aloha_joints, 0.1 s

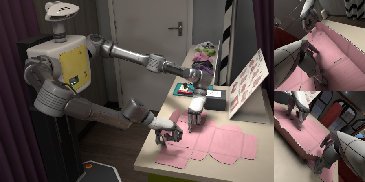R joints 82 58 -108 110 15 -40 100, 685 -143 888, 20 6 -98, 92 33 21, 31, tips 14 17 122, 17 83 123, 7 47 80, -11 43 71. L joints 64 29 -48 67 92 -72 -51, 733 68 865, 1 -1 -100, 0 100 -1, 71, tips 9 9 133, 17 -109 135, 7 -47 80, -11 -44 71. Torso joints 693. Base. Camera 995 -1055 1581, -41 81 -41, 91 42 -7
[1.116, 0.511, -0.839, 1.164, 1.609, -1.264, -0.897, 0.68, 0.009, 0.009, 0.133, 0.017, -0.109, 0.135, 0.007, -0.047, 0.080, -0.011, -0.044, 0.071, 1.428, 1.014, -1.893, 1.928, 0.253, -0.692, 1.739, 0.30, 0.014, 0.017, 0.122, 0.017, 0.083, 0.123, 0.007, 0.047, 0.080, -0.011, 0.043, 0.071, 0.693, 0.000, 0.000, 0.000]

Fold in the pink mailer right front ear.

[1.107, 0.495, -0.843, 1.129, 1.610, -1.257, -0.921, 0.69, 0.010, 0.007, 0.134, 0.016, -0.114, 0.133, 0.007, -0.047, 0.079, -0.011, -0.044, 0.071, 1.460, 1.000, -1.923, 1.817, 0.260, -0.409, 1.606, 0.29, 0.015, 0.018, 0.122, 0.016, 0.083, 0.123, 0.007, 0.047, 0.081, -0.012, 0.043, 0.071, 0.691, 0.000, 0.000, -0.001]
